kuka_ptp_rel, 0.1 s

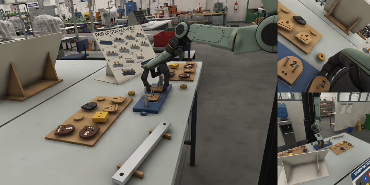R joints 51 -15 108 23 -64 -41, 380 -227 36, 0 0 -100, 97 -25 0, 54, tips 19 19 149, 31 92 150, 8 92 150, -13 52 67. Torso joints 829. Base. Camera 370 649 368, 10 -92 -38, -99 -7 -7

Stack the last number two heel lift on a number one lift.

GRIP(38.9)
SET_thumb({thumb_x 0.0, thumb_y -8.0, thumb_z 2.0})
SET_index({index_x 0.0, index_y 4.0, index_z 1.0})
SET_middle({middle_x 0.0, middle_y 4.0, middle_z 1.0})
